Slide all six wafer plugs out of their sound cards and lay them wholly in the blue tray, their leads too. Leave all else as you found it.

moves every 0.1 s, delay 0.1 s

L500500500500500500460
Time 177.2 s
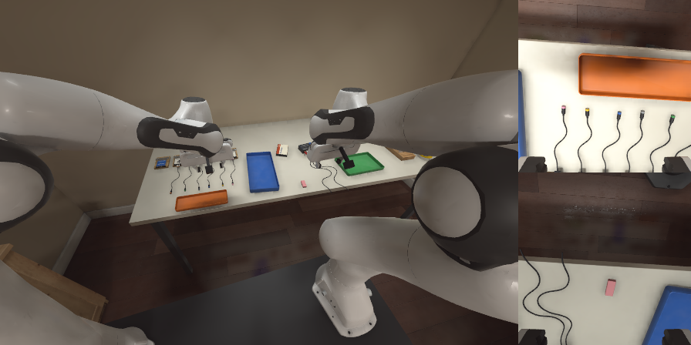C543 R569624394500600500404500472080e569537280 L448633396500600500404500472080e409539291

L495503505500500500460
L486507512501500500460
L476512519502501500500
L469515524502501500500
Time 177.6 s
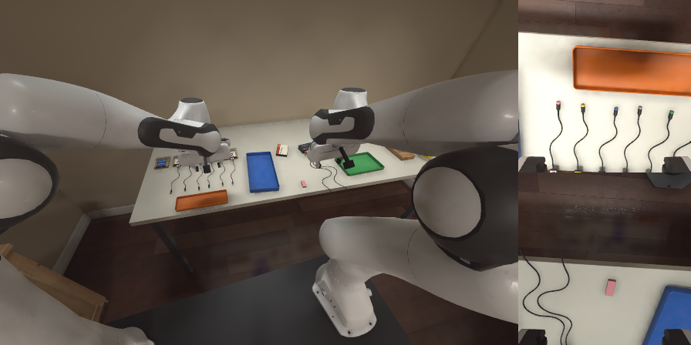C543 R569625394500600500404500472080e569537280 L444635400500600501404500472069e408540293

L465517529502501501471
L464518530502501501500
L464518530503501500500
L464518530503501500500
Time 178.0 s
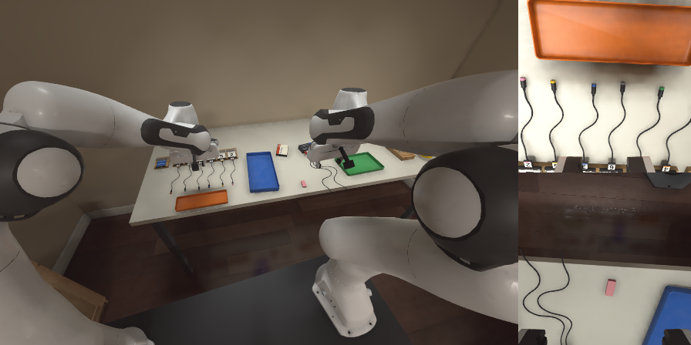C543 R569624394500600500404500472080e569537280 L429642412499600503403500474030e406544302

L463519530503501501500
L464519530503501501500
L464518530503501501500
L464518530503501501500
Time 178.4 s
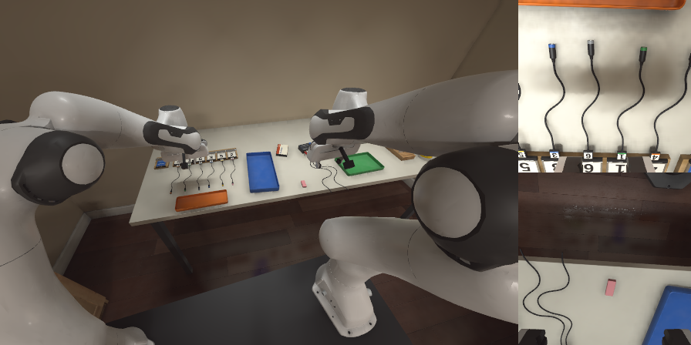C543 R569624394500600500404500472080e569537280 L412650426498600507403500476030e403552312

L464518530503501500500
L463518530503501500500
L464518530503500501500
L467517529503500501500
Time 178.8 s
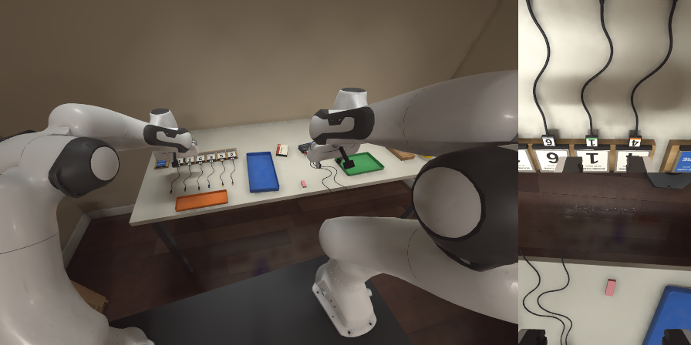C543 R569624394500600500404500472080e569537280 L396658439498599510403500478030e398562322

L471515524503501501500
L477511518
L488506511
L496502505501500500500
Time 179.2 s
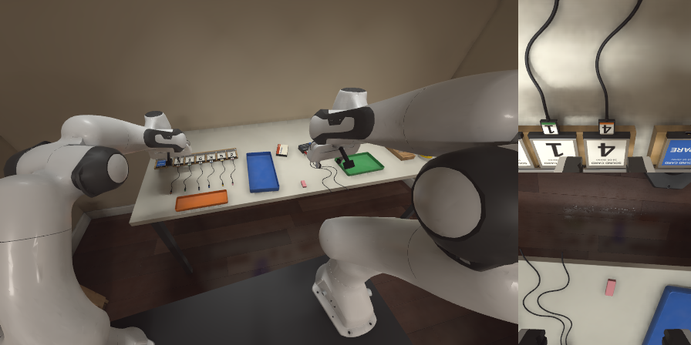C543 R569624394500600500404500472080e569537280 L384664448497599513402500478030e393573329

hold
hold
L500502500
L500510503
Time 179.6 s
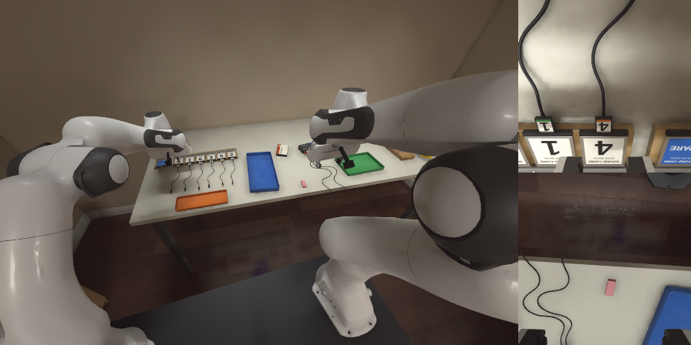C543 R569624394500600500404500472080e569537280 L384665449497599513402500478030e393574330

L499519506
L499527507
L499526507
L500522504
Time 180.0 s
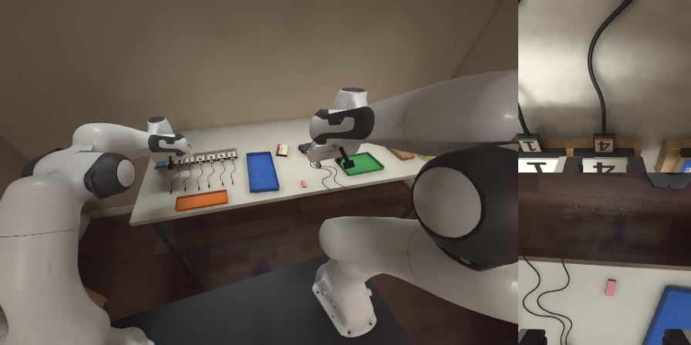C543 R569624394500600500404500472080e569537280 L383674451497599513402500478030e393580333

L500516502
L500508501
hold
hold
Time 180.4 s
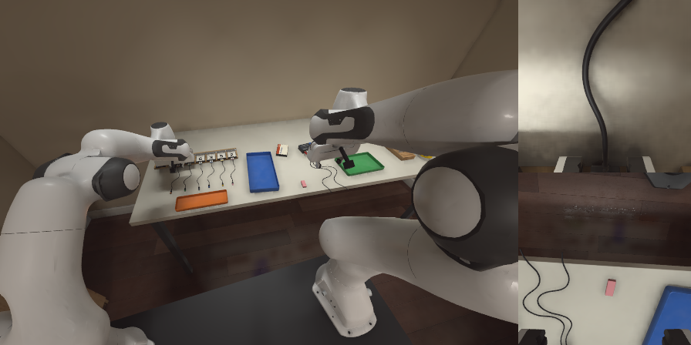C543 R569625394500600500404500472080e569537280 L383680452497599513402500478030e393586335

hold
L500500500500500500470
hold
hold
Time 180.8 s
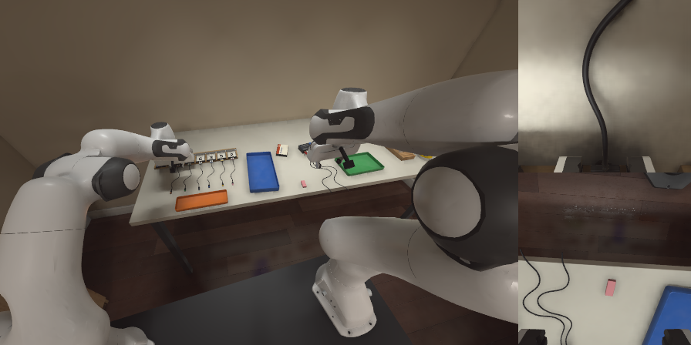C543 R569624394500600500404500472080e569537280 L383679452497599513402500478029e393586335

hold
L500500500
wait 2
L501500496
L502500491
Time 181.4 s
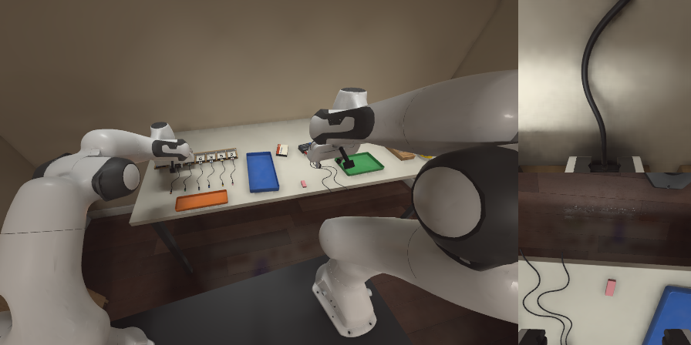C543 R569624394500600500404500472080e569537280 L383679452497599514402500478017e393586335

L503499485
L504495482
L503480483
L503463485
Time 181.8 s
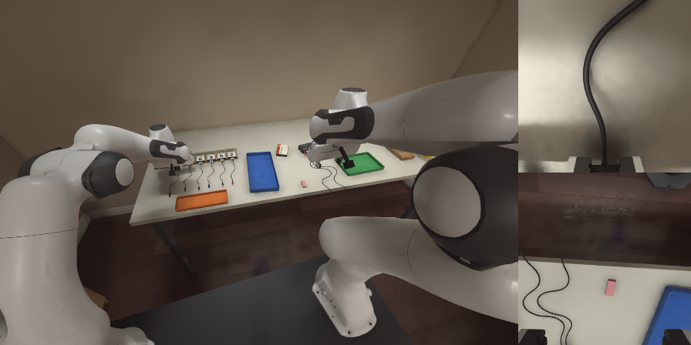C543 R569624394500600500404500472080e569537280 L385678445497599514402500479017e393579332

L503452485
L504450484
L503450483
L504451482
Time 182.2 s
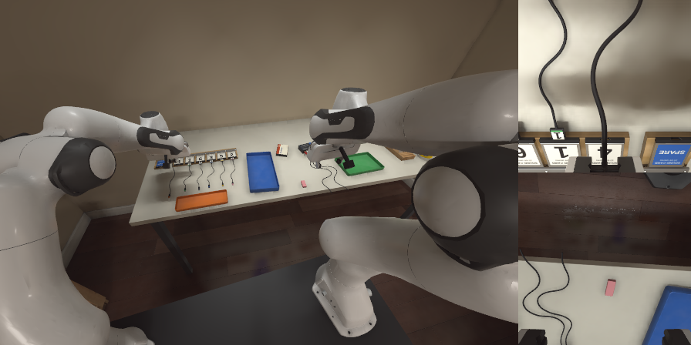C543 R569624394500600500404500472080e569537280 L386657439497599514402500479017e394564323

L505451481
L508452482499501500500
L515460486499507500500
L524471492498515501500
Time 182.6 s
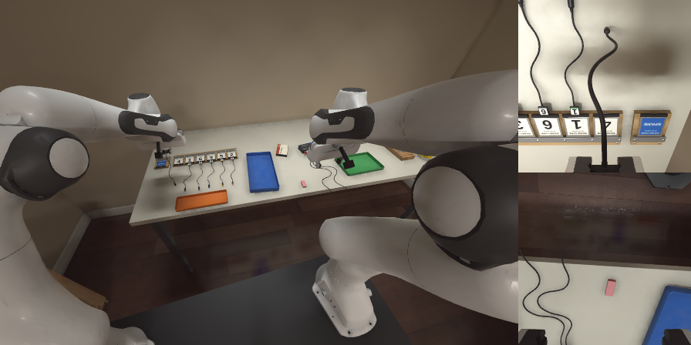C543 R569624394500600500404500472080e569537280 L389636431497599514402500481017e395551311

L531485498497525502500
L535493503497532502500
L537499506497534501500
L540501506497535501500
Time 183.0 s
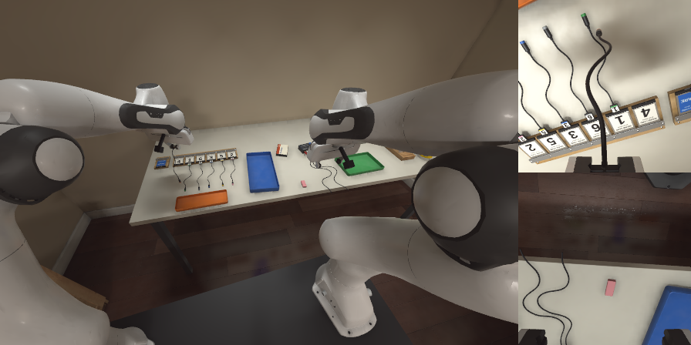C543 R569624394500600500404500472080e569537280 L403630430500599511403497522017e397548308

L541501506497535502500
L541501507497534502500
L541501507497533501500
L541501507497534501500
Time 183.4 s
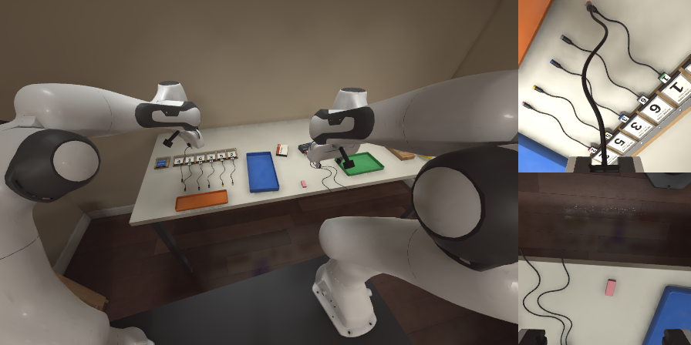C543 R569624394500600500404500472080e569537280 L422631433502600506429497570017e400553314

L541501507498534502500
L541501507498534502500
L541501506501534502500
L540501507504534502500
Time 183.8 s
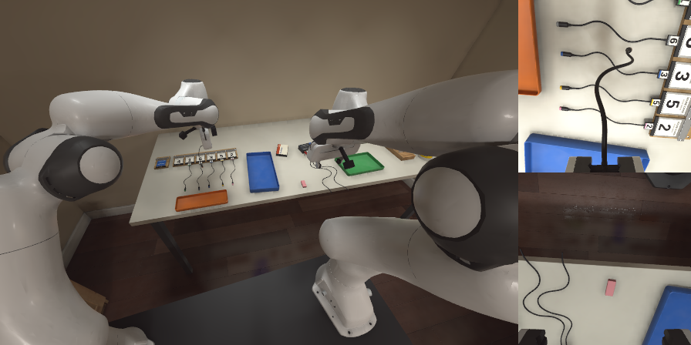C543 R569624394500600500404500472080e569537280 L440631436501600501476499597017e404561321

L540501507507534502500
L540501508509533501500
L540501508509533500500
L540500508509533501500
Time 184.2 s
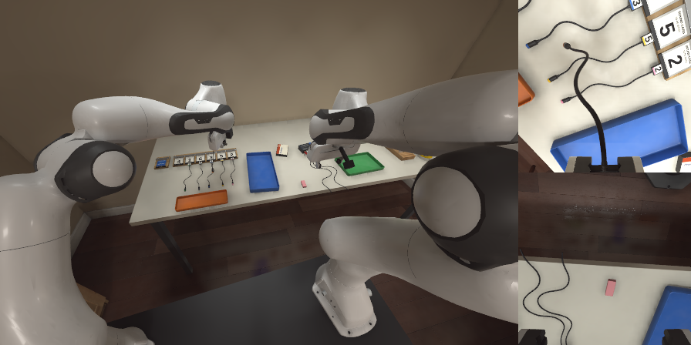C543 R569624394500600500404500472080e569537280 L458631440501599512529488595017e409566324

L540501507510533501500
L541501507510534500500
L541501507509534500500
L540502507509533501500
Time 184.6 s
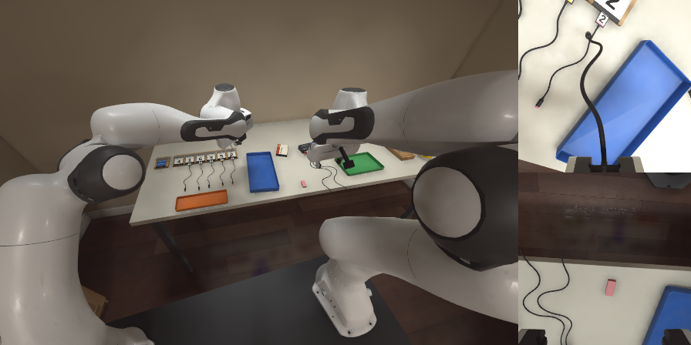C543 R569624394500600500404500472080e569537280 L476631443509597523573478564017e413570326

L539500507509532500500
L537500507509530500500
L530501506507525500500
L521501503505518500500
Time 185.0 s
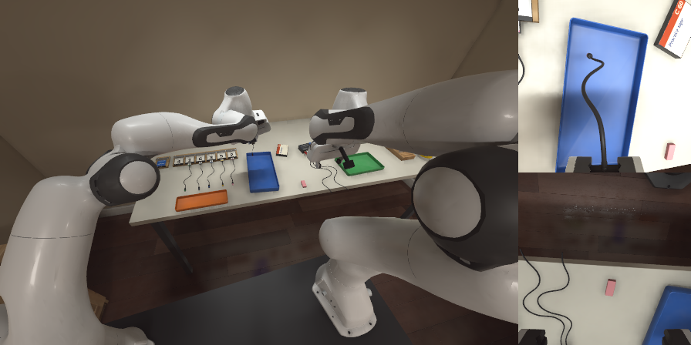C543 R569624394500600500404500472080e569537280 L493632446520594528595474519017e418579329

L510501502503508500500
L504501501501502500500
hold
L499500500
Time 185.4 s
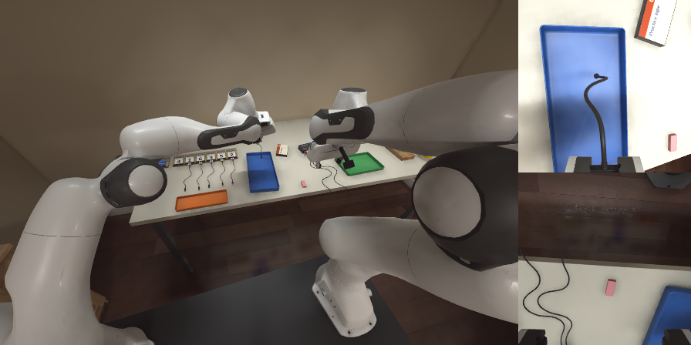C543 R569624394500600500404500472080e569537280 L497632447524593529596473507017e421583331

hold
hold
hold
L500500500500501500500
